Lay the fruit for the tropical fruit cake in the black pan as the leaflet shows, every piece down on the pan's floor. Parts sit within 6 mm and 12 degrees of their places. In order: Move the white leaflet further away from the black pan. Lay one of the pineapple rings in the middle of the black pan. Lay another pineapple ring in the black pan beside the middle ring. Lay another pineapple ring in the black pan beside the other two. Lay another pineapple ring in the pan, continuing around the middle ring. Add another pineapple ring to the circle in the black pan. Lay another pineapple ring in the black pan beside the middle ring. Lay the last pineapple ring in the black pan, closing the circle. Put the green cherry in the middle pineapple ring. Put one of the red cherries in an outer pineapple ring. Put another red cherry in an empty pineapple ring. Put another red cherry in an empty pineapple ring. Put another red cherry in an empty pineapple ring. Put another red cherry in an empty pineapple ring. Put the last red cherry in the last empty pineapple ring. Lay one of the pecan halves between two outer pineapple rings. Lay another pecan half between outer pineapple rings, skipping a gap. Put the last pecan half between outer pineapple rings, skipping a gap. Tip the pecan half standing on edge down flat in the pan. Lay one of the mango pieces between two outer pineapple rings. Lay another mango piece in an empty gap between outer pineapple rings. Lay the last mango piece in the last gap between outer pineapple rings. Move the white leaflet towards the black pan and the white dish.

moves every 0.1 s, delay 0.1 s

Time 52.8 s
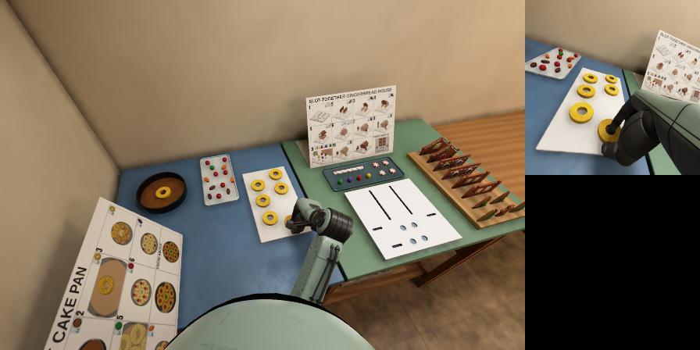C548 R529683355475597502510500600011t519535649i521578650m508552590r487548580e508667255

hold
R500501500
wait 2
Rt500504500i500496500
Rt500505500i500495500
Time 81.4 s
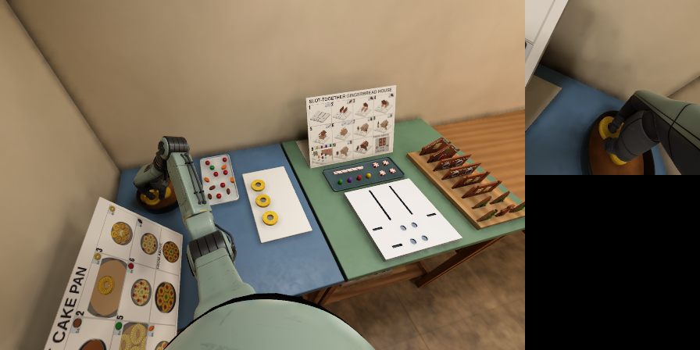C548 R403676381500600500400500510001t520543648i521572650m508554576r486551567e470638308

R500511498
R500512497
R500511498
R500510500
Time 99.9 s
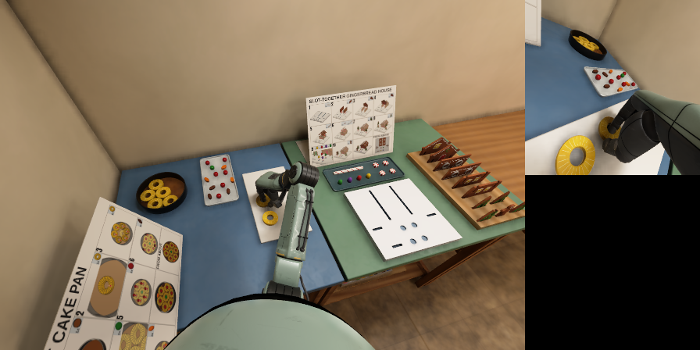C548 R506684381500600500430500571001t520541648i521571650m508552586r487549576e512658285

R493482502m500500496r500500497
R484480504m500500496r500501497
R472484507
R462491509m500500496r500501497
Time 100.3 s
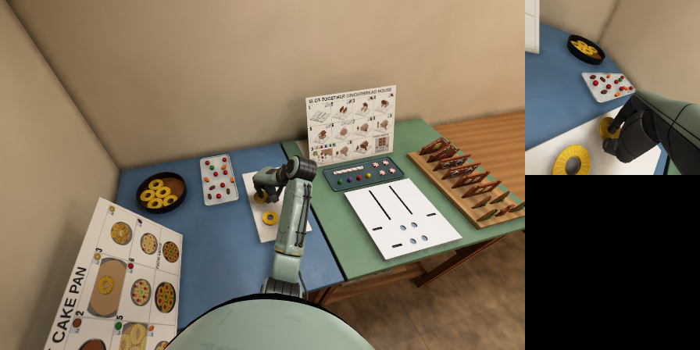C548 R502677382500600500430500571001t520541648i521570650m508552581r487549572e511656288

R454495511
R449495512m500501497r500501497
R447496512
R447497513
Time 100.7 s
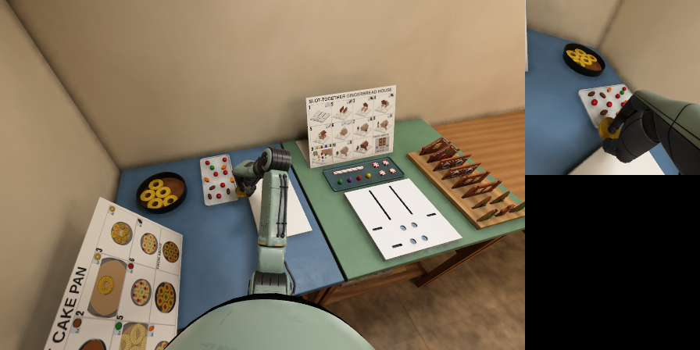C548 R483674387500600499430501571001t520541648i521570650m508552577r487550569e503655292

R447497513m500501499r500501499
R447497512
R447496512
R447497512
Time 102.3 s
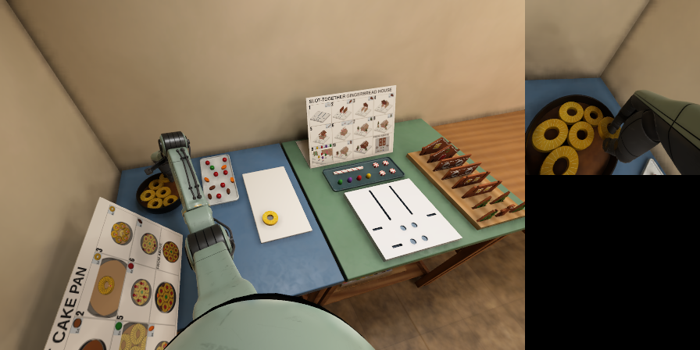C548 R409675405500600499430500571002t520541648i521570650m508554576r487552567e469634310

hold
R501504502
R502507503
R502508502
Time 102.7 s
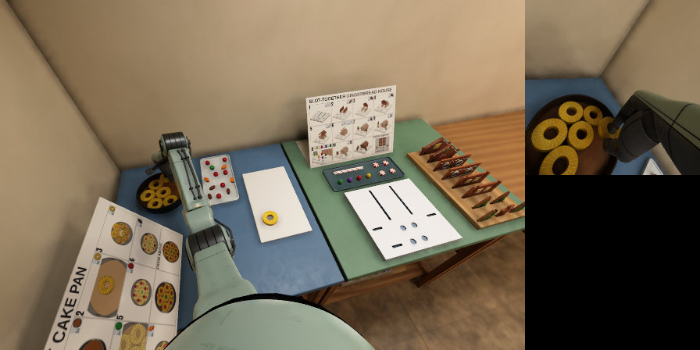C548 R409675405500600500430500571002t520541648i521570650m508554576r487552567e469634311

R501509501
R501511501
R501511502
R500511502
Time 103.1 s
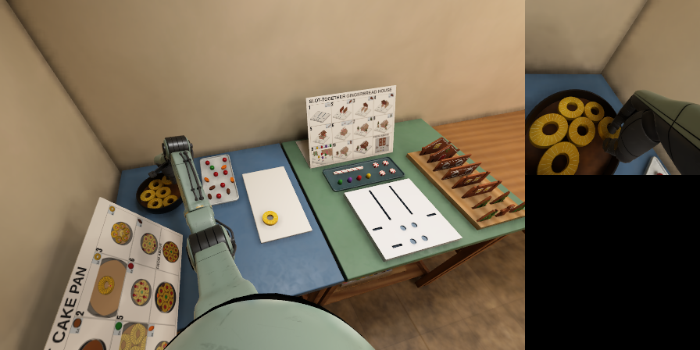C548 R410680406500600500430500571002t520541648i521570650m508554576r487552567e470635311

R500511500
R499509499
R499507498
hold
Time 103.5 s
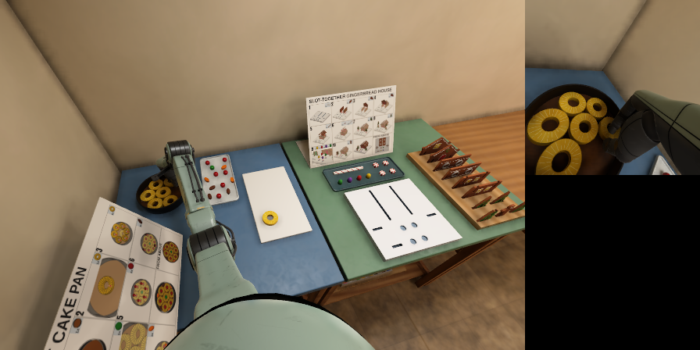C548 R410684406500600500430500571002t520541648i521570650m508554576r487552567e470635310

hold
R500500500
hold
Rt501509497i501490497
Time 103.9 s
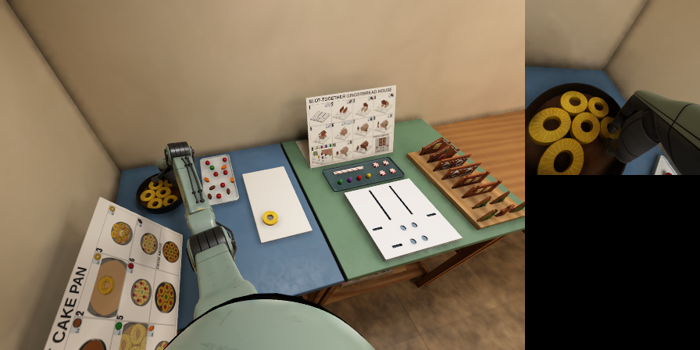C548 R409685406500600500430500571002t520541648i521570650m508554576r487552567e470635310

Rt500503499i500497499
Rt500499500i500501500
hold
Rt500499500i500501500
hold
Rt500497500i499503500
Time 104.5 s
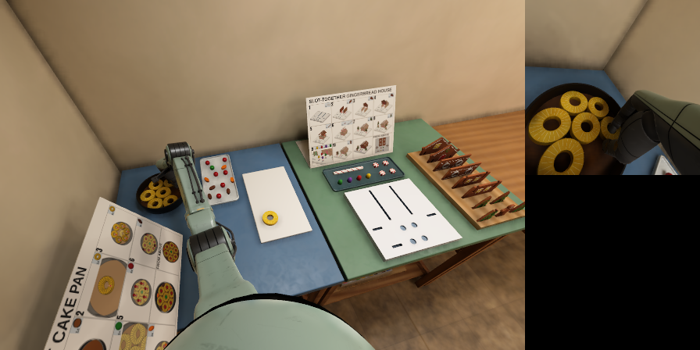C548 R409685406500600500430500571005t520539648i521572651m508554576r487552567e470635310

Rt500497500
hold
Rt500501500
R500499500
R500494500
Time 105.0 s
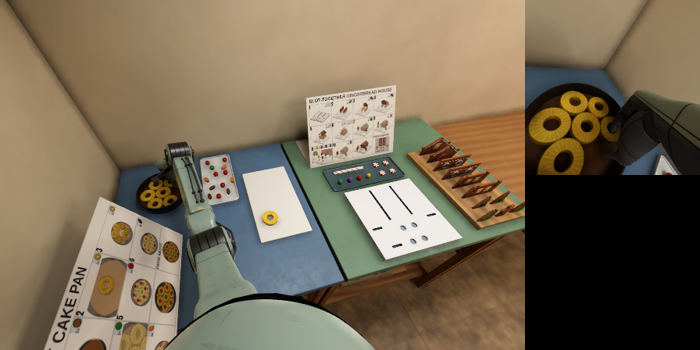C548 R409685406500600500430500571009t519536648i521575651m508554576r487552567e470635310

R501486499i500501500m500499503r500499503
R505479497501501499500t500499500m500497505r500499506
R511475495501502498500m500499509r500499506
R521473490502503498500r500499507
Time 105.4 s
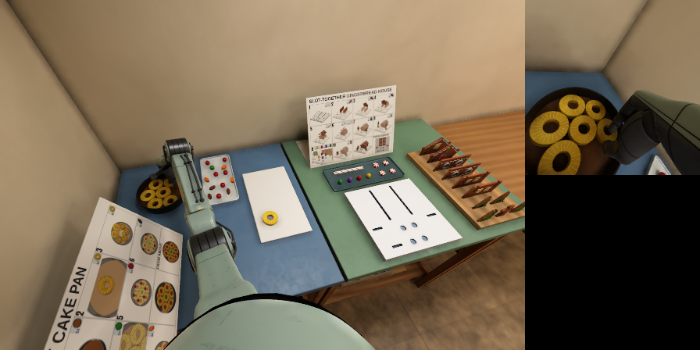C548 R410680405500600501430500572007t520538648i521576651m509552579r487551570e470636309

R530472487502503497500m499500505r500499506
R536473483502503497500m499499504r500498505
R540474482502504497500m500500503
R543477480501504496500m500501502
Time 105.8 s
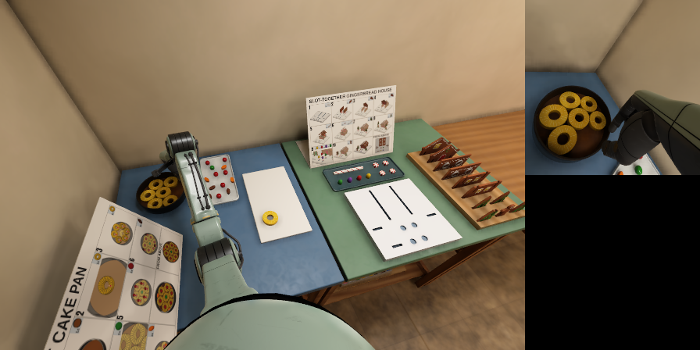C548 R422667400504600505434499575008t519537648i521576651m508551587r487549578e475642304

R544479480501504496500m500501502
R545483480501504496500
R547486479501504495500
R548490478502505495500
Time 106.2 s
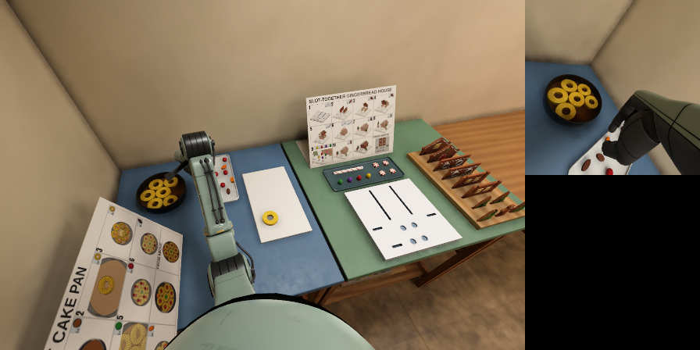C548 R442658391508599508439499579008t519537648i521576651m508552589r487548579e482649298

R548494478502505495500
R548499478501504495500
R548503479501505495500
R548507479502505495500
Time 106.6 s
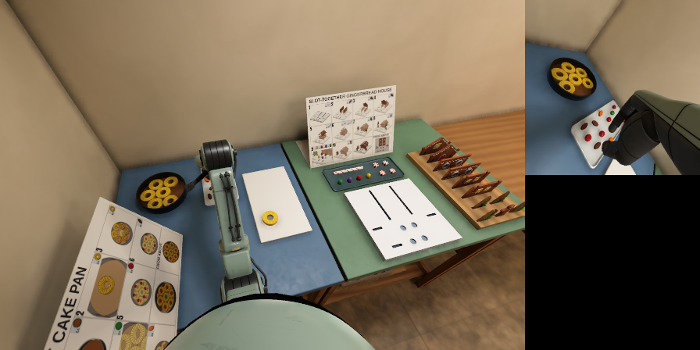C548 R463655381515598512444499583008t519537648i521576651m508552590r487548579e490655290

R547510478502505495500
R547514479501505495500
R546518479501505495500
R545521480502505495500
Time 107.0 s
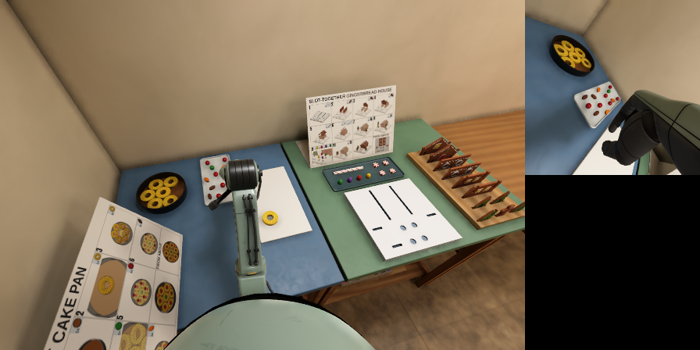C548 R484659372522597514451499587008t519537648i521576651m508552590r487548579e497661278

R543522481502504495500
R538522483501504495500
R531522485501504496500
R522520490501502497500
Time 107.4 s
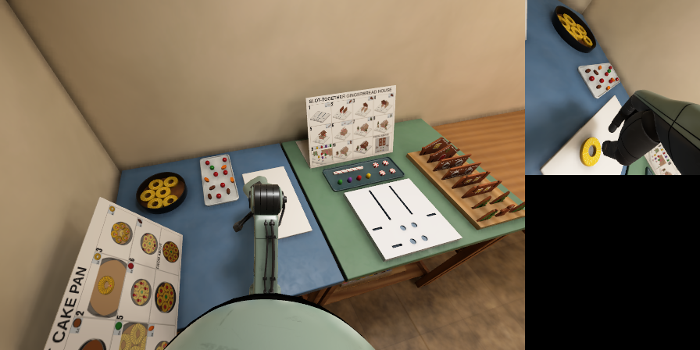C548 R503668363529594515456500590008t519537648i521576651m508552590r487548579e501666262

R513516494501501498500
R506509497500501499500
hold
hold
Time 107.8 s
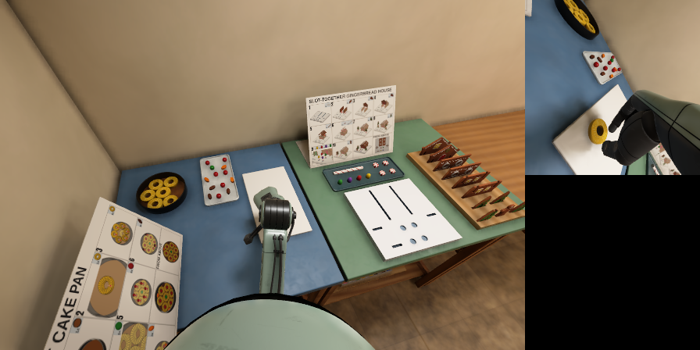C548 R510675360532594515458500591008t519537648i521576651m508552590r487548579e502667254

hold
R500500500
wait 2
R500508500t500498500i500502499
R500516500
R500518500
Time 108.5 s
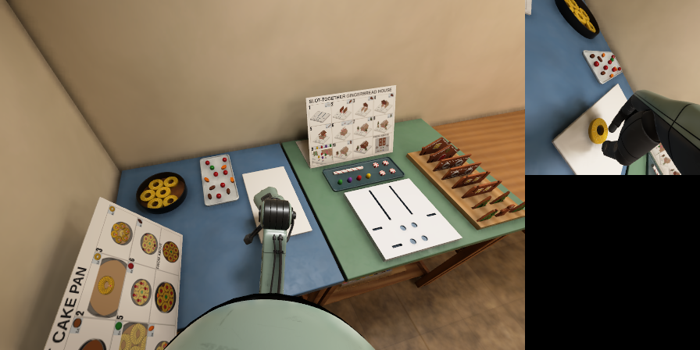C548 R510676360532594515459500591009t519536648i521576650m508552590r487548579e502667254

R500516500
R500513500t500499500
R500509500
hold
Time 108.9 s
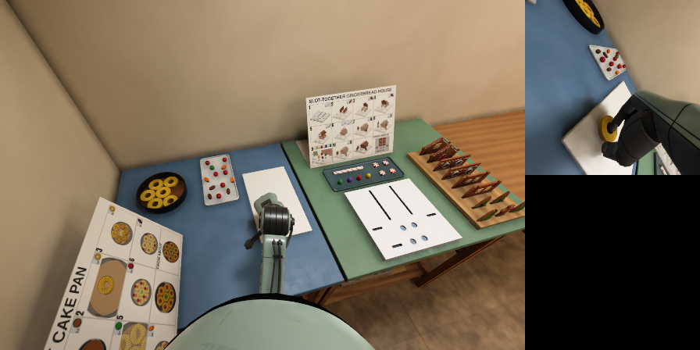C548 R510683360532594514459500591011t519535648i521578650m508552590r487548579e502667250

hold
Rt500501501
Rt500504501i500498501
Rt500505500
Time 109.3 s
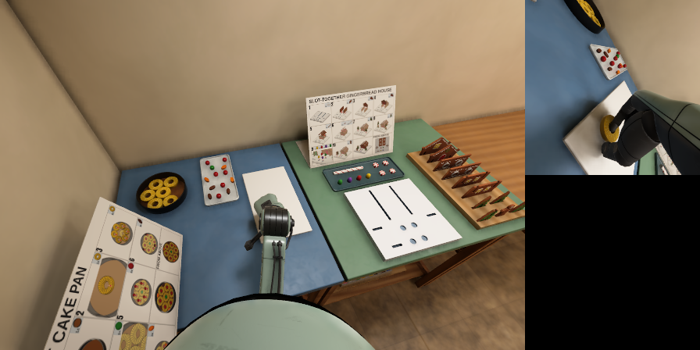C548 R510684360532593515459500591011t519534649i521578649m508552590r487548579e501668249

Rt500507499i500496500
Rt500506500i500494500
Ri501494500
Rt500499500i500496500
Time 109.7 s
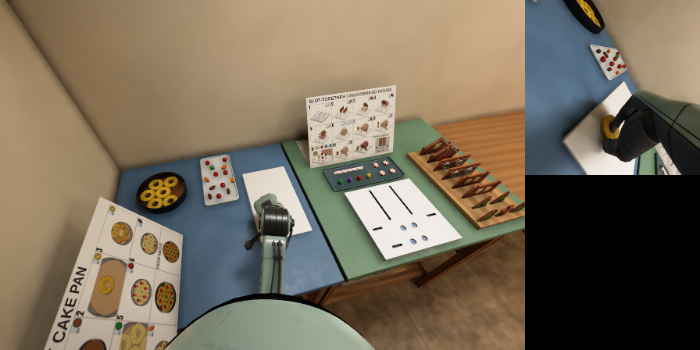C548 R510684360532593515458500591004t519541649i521575651m508552590r487548579e502667249

Rt501504498i501494498m500500499
Rt501509497i502489496m500500496r500500497
Rt501513496i502486495r500500496
R501501499m500500496
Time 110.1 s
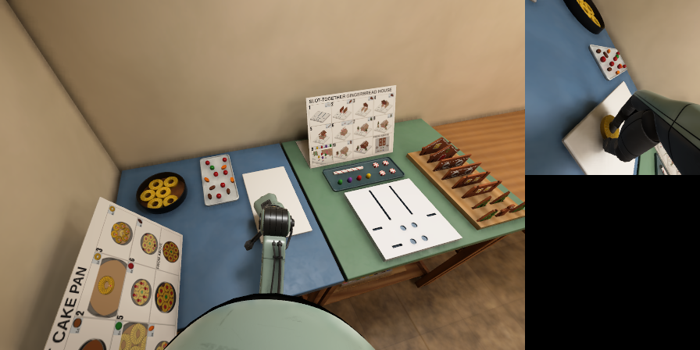C548 R510684360532593515458499591002t520542648i521574650m508553587r487548578e502667249

R500495499m500500496r500500496
R499489500i502487496m500500496
R493483503t500507498i501491498m500500496r500500497
R484482507500501500500t500504499i501494499m500500496r500501497
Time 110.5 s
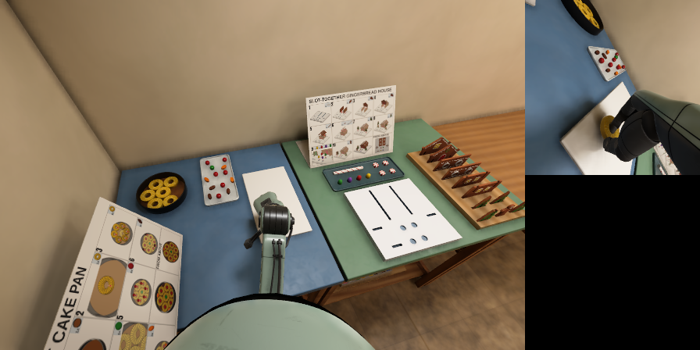C548 R509681360532594515459500591001t520543648i521573650m508553582r487548573e502667251

R473488512m500500496
R463495517499501500500i501494498m500501497r500501498
R456499520m500500499r500502499
R452500522500501500500t501506498i501493498r500502499
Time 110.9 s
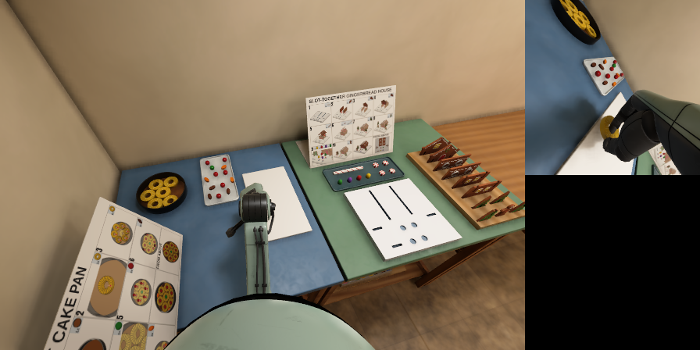C548 R496677366533594514460501592002t519542648i521573650m508553578r487549570e500666258

R450500523t501508498i501492498m500500499r500501499
R450500523500500501500t501509497i502491497r500501498
R451499523500500501500t501510497i502489497m500501498
R451498524t501511496i502488496
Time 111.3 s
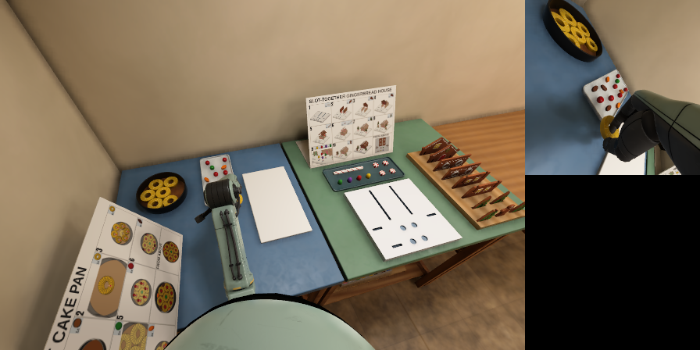C548 R477677375533593513461501592002t520542648i521573650m508553577r487551569e493664270

R450497523500500501500
R450496521t501511497
R450495518
R449494516
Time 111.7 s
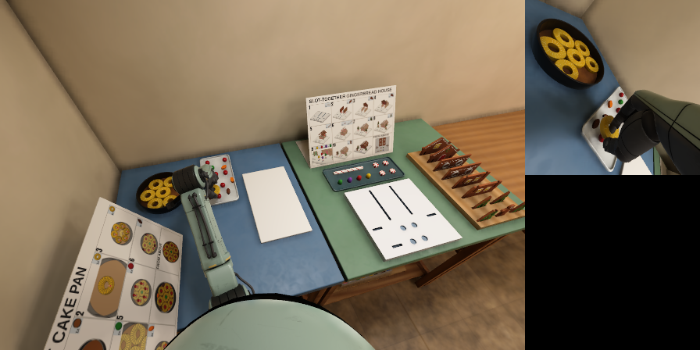C548 R452675386533594512462502592001t520543648i522572650m508554576r487552568e483658282

R448493513501501501500
R448493510
R452495508502500500500
R458498506502500500500
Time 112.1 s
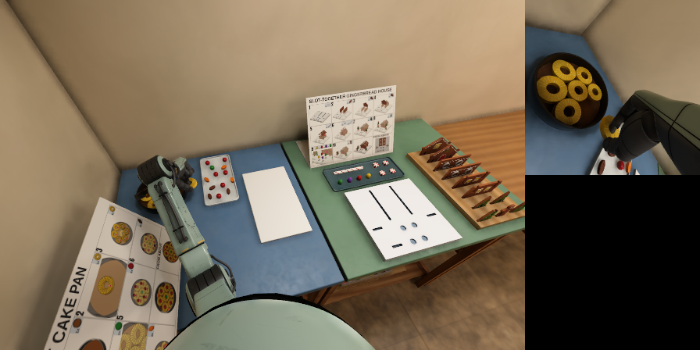C548 R429673392533594512463502593001t520543648i522572650m508554576r487552568e470650291

R469504503
R481507501
R492506500
R498502500t501510497i501490497
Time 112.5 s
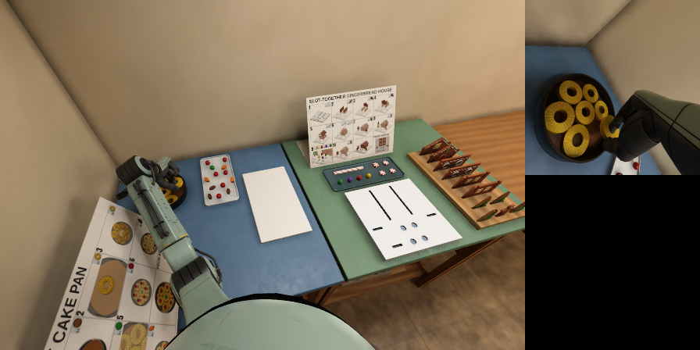C548 R417674393534593513463501593001t520543648i522572650m508554576r487552568e462644294

Rt500506498i500494498
Rt500504499i500495499m500500501
Rr500499501
Rm500499502r500499502
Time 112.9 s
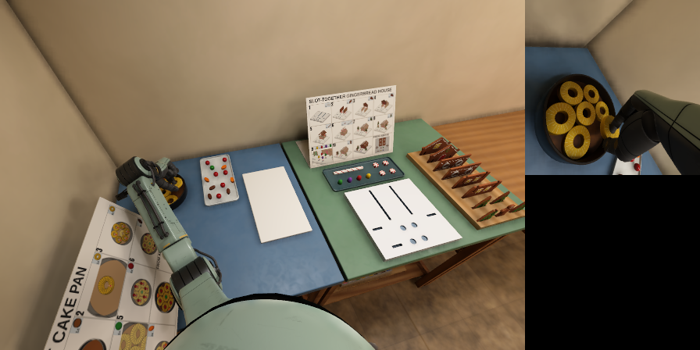C548 R416675394533593513463500593002t520542648i521573650m508554577r487552568e462644294

hold
hold
R502504500
R503508499
R502509499
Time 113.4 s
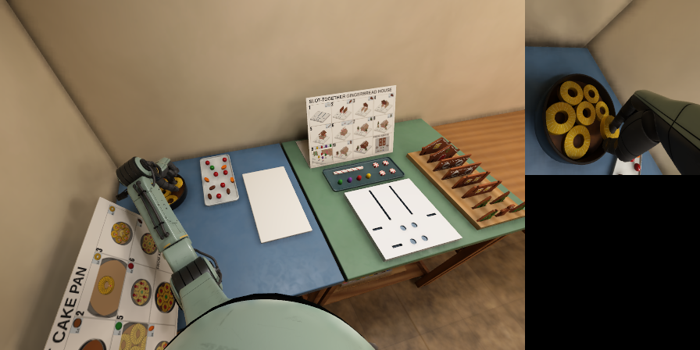C548 R417675394533593513463500593002t520542648i521573650m508553578r487551570e462645294

R500508500
R501509501
R503511500
R502512500
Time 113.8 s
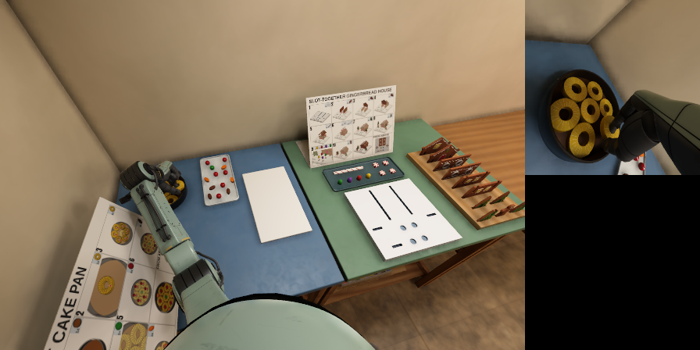C548 R417680394533593513463500593002t520542648i521573650m508553578r487551570e463646293

R501511500
R500509500
R499507500
R498504500
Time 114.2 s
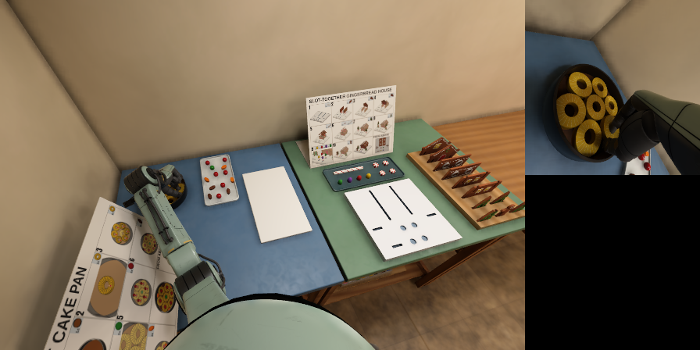C548 R418684394533593513463500593002t519542648i521573650m508553578r487551570e464647292

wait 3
Rt500503499i500497499
Rt500501500i500501500
Rt500499500
Rt500499500i500501500
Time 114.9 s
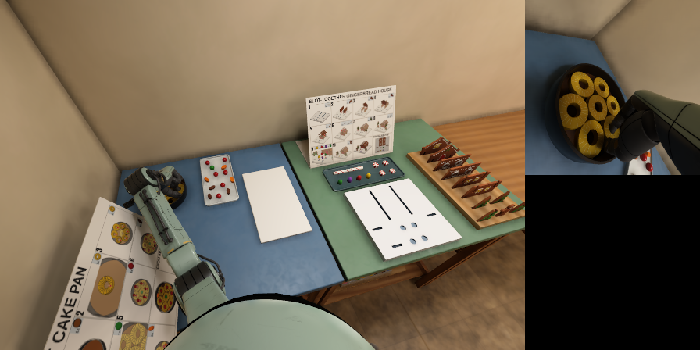C548 R417685394533593513463500593003t519541649i521574651m508553578r487551570e464647292

Rt500499500i500501500
Rt500499500
Rt500497500i499504500
Rt500496500
Rt500498500i499504500
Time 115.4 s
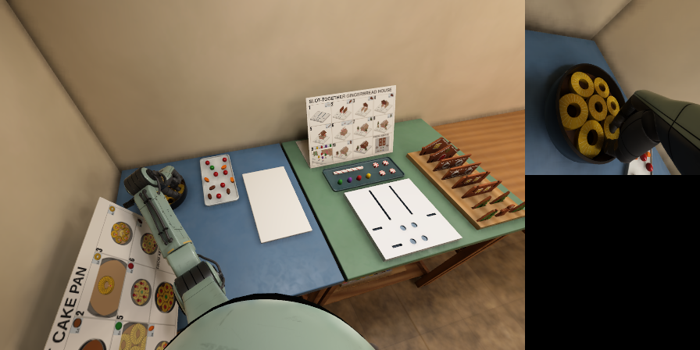C548 R417685394533593513463500593005t519540649i521575650m508553578r487551570e464647292

hold
R501497500
R501492500
R501485501500501501500i500498500m500499503r500499504
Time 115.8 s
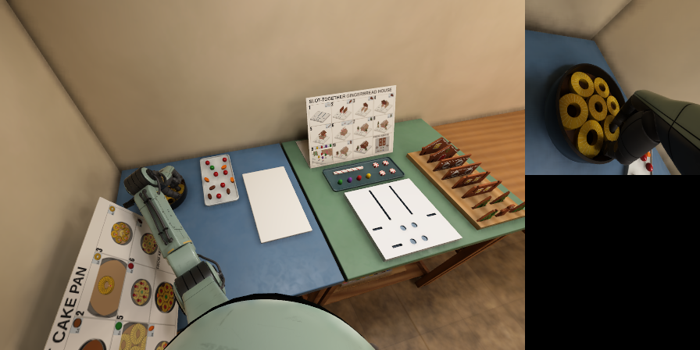C548 R417685394533593513463500593010t519537649i520579650m508553578r487551570e464647292

R503479503499502502500m500498504r500498505
R508476509499503503500i500497500m500497505r500499506
R515475517498504504500t500499500m500498504r500499505
R522477525497505506500m500500503r500500504
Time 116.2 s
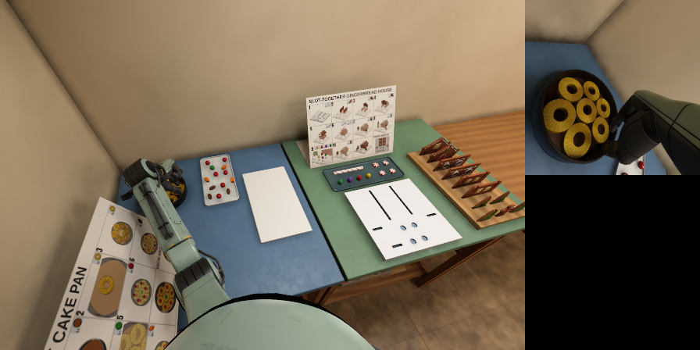C548 R419677395531594512466500594008t519537649i520577651m508551582r487549575e464645295

R527480530497507508500m500500503r500500503
R531484534498508509500
R533490536498508509500m500501502
R533497536498508510500m500501502
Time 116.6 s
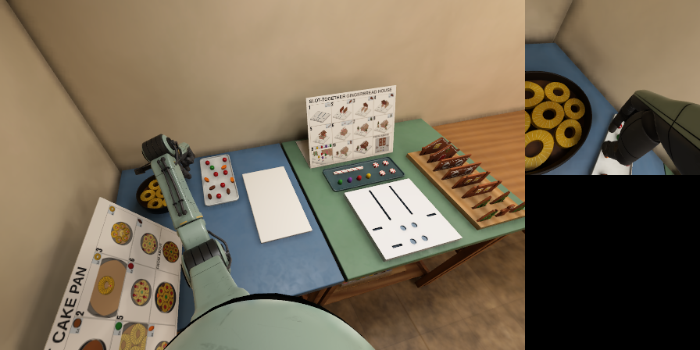C548 R430668408521598505475500597008t519536649i521576651m508550586r487549579e468639305

R533503535498508510500
R530508532499507510500m499501502
R525512527500507508500
R519515520500505506500m500501501
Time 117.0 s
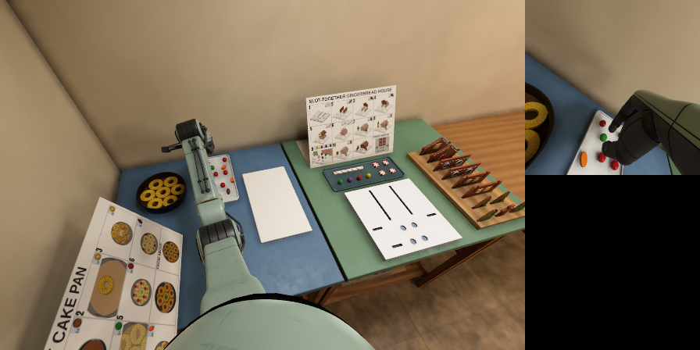C548 R444669423506600500487501599008t519536649i521576651m508551588r487549579e476633315

R511515512501503504500m500501501
R505512505
R501506501
hold
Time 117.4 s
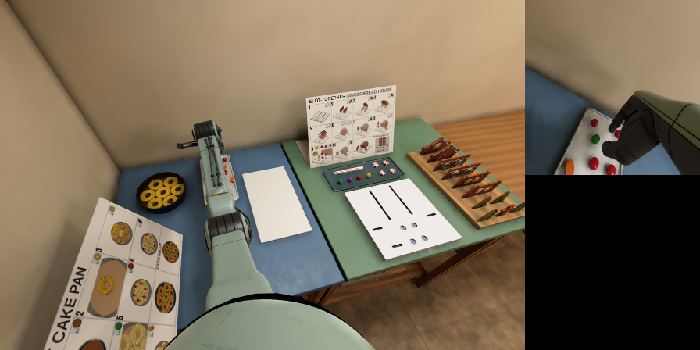C548 R449675429500600500492500600009t519536649i521576651m508552589r487549579e479631318

hold
hold
hold
R494508500t501497500i500503500
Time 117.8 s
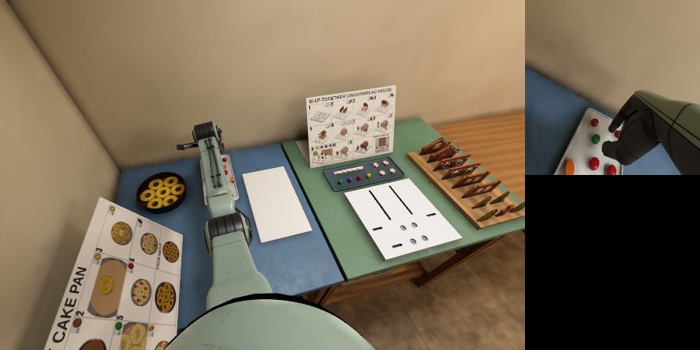C548 R449675429500600500492500600009t519536649i521576651m508552590r487549579e480631317

R489515500t501495500i500505499
R491517500
R497516500t500498500
R500513499
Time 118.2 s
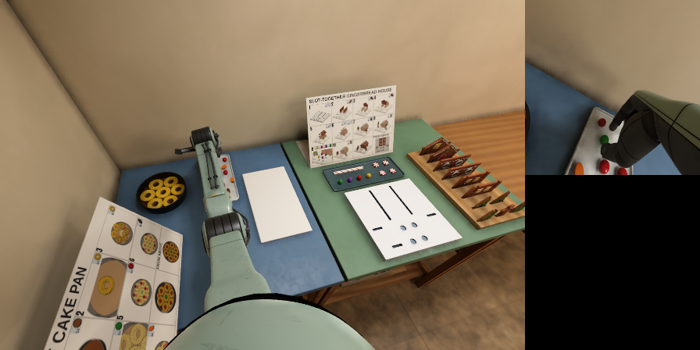C548 R446681429500600500492500600015t520532649i521580650m508552590r487549579e478631317

R501508500
R500504500
hold
hold
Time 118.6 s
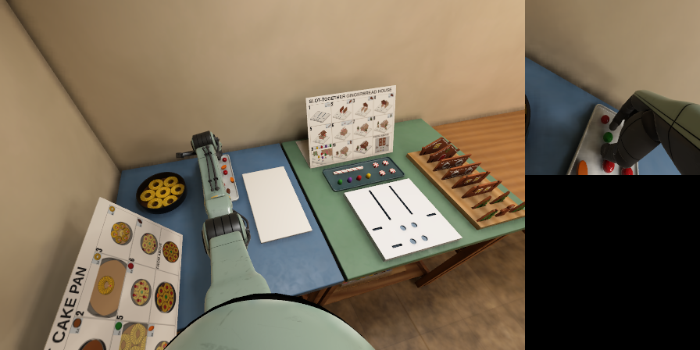C548 R446684429500600500492500600016t520531649i521581650m508552590r487549579e478631317

hold
Rt500502500
Rt500506500i500497501
hold
Rt500505500i500496500
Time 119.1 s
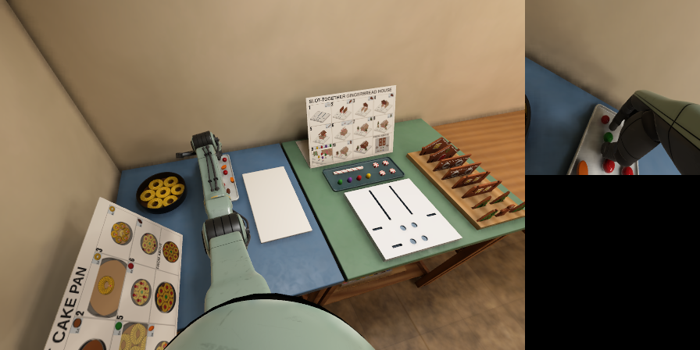C548 R446684429500600500492500600012t520535649i521580650m508552590r487549579e478631317

Rt499504500i500494500
Rt499504500i500494500
Rt500504500i501494500
Rt500501499i500497499
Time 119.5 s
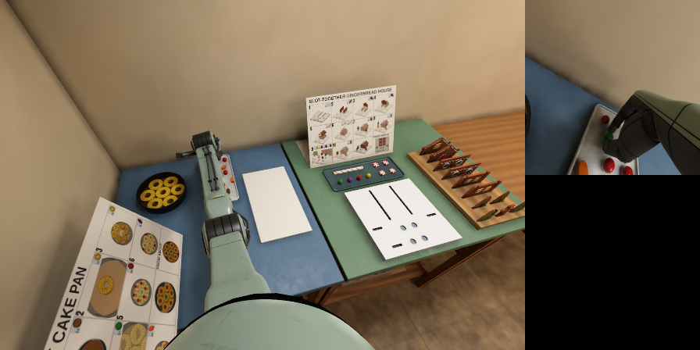C548 R446684429500600500492500600005t519539649i521575651m508552590r487549579e478631317

Rt501504498i501494498m500500499r500500499
Rt501509497i501491497m500499496r500500496
R500499500t501511497i501490497
R500494500m500500496r500500496
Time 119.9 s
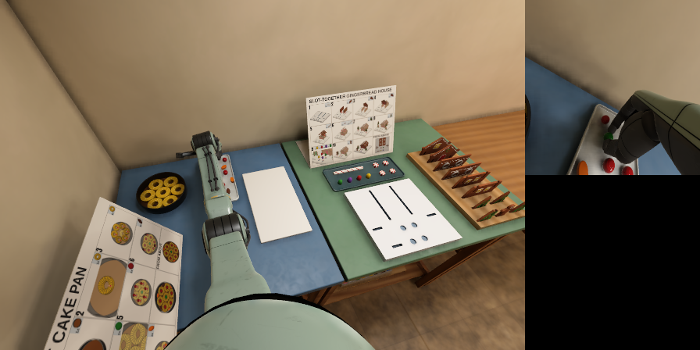C548 R446684429500600500492500600003t519540648i521572650m508552587r487549577e478631317

R499488499m500500496r500500497
R497482497m500500496r500500497
R493479494m500500496r500501497
R483483487
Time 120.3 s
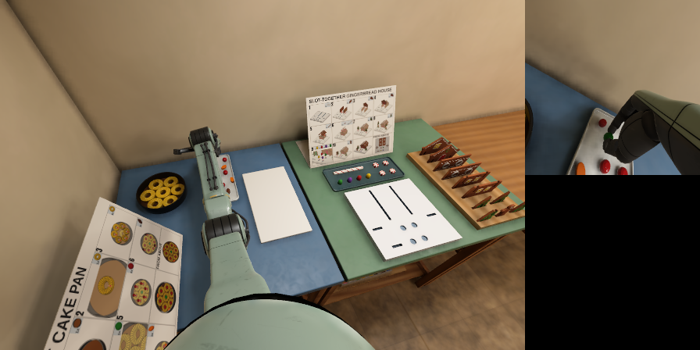C548 R445678428500600500492500600002t519540648i521572650m508552582r487549573e478631317

R473489479m500500496r500501497
R466492474
R462494471t502509497m500500497r500501497
R460494469m500501498
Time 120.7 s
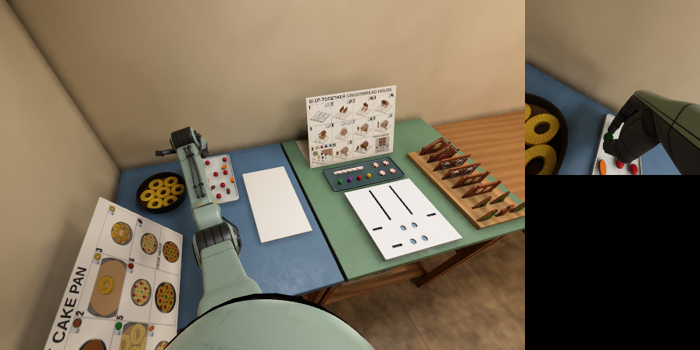C548 R435674420500600501492499600002t519541648i521572650m508552578r487550570e473634312

R460494469499500500500
R460495469
R461495470
R465497473
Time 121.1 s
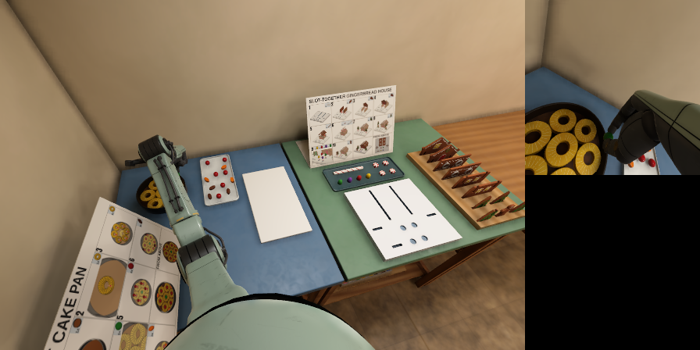C548 R414671405500600500492500600003t520541648i521572650m508553577r487551568e465638305

R469501477
R479507483
R488510490
R495507496
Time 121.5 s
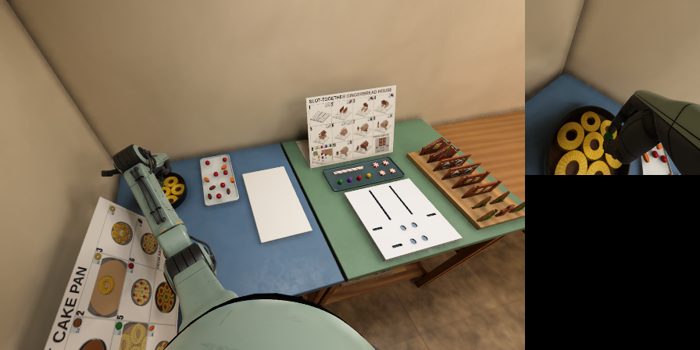C548 R403672396500600500492500600003t520541648i521572650m508553577r487551568e459638300

hold
hold
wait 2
R500507500
R500515500
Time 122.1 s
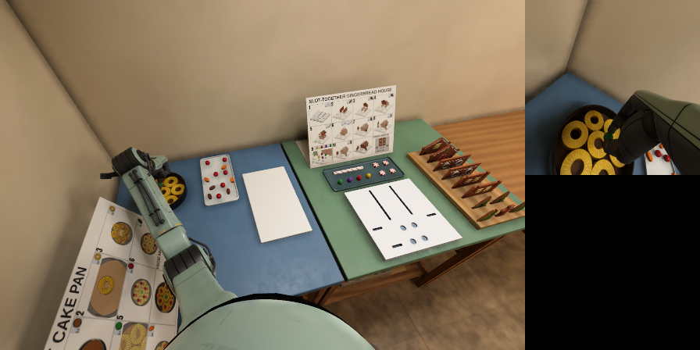C548 R402673395500600500492500600003t520541648i521572650m508553577r487551568e458639299

R500518500
R500516500
R500512500
R501507500
